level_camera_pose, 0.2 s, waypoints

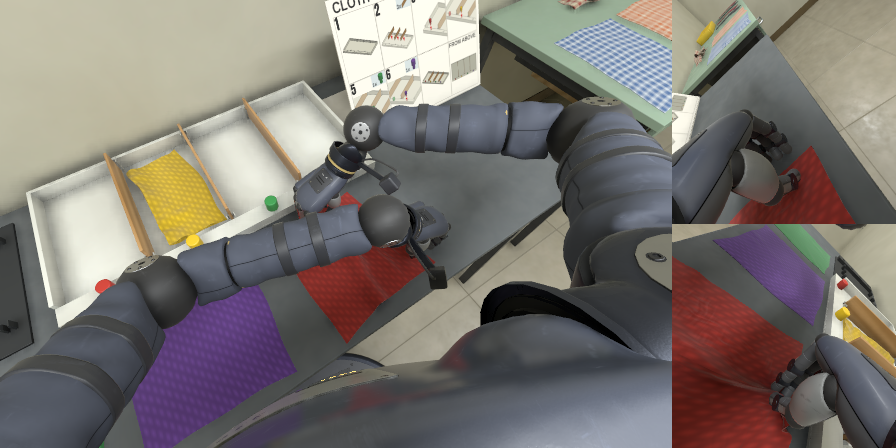R -34 569 330, -2 100 -1, -84 -2 -54, 0, tips 16 33 123, 20 48 125, 4 45 124, -13 47 122, -27 49 109. L 168 564 270, 4 100 3, -84 5 -54, 22, tips 18 -32 123, 21 -68 125, 4 -68 125, -13 -69 122, -28 -71 109. Base. Head -22 60. Camera 578, 0 87 50, 100 0 0
R491642333498600499416498446000t500500500i500500500m500500500r500500500l500500500 L542641318504600503416505446022t500500500i500500500m500500500r500500500l500500500 B500500500 E500500

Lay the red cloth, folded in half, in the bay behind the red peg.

R492642333497600498416497446000t500510497i500495498m500498499l500501500 L541639316504600503416505446031t497508501i500497500m500497500r500498500l500497500 E501500
